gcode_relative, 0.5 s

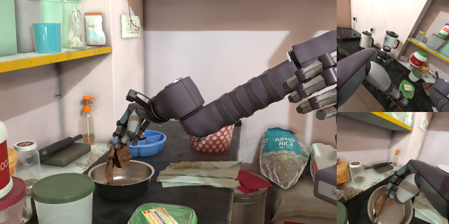R 625 -488 148, 41 -41 -81, -32 -90 29, 0, tips 16 27 139, 21 40 139, 5 38 139, -13 42 136, -28 45 121. L 565 50 365, 13 -83 -54, -99 -12 -4, 114, tips 15 24 137, 21 -109 141, 4 -109 141, -13 -110 136, -28 -111 118. Camera 995 347 439, -52 -82 -23, -85 53 0

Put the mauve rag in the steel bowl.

T1 G91 G1 X-1.6 Y0.1 Z-62.9
